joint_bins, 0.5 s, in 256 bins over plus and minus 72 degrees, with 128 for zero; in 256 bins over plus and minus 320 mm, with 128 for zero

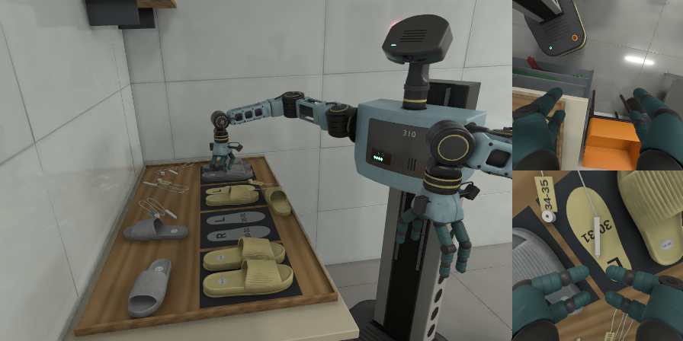R joints 74 105 -83 84 -85 82 129, 299 -644 80, 0 0 -100, 87 50 0, 18, tips 19 -17 109, 19 17 109, -19 17 109, -19 -17 109. L joints 97 65 -79 120 -79 103 126, 397 243 201, 0 0 -100, 34 94 0, 96, tips 19 56 131, 19 -56 131, -19 -57 131, -19 56 131. Torso joints 637. Base. Camera 999 477 599, -57 -74 -37, -78 62 -3

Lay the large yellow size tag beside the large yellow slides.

126 127 124 126 129 122 127 42 128 128 128 128 128 128 128 128 128 128 128 128 128 128 128 128 128 128 128 219 128 128 128 128 128 128 128 128 128 128 128 128 128 128 128 128
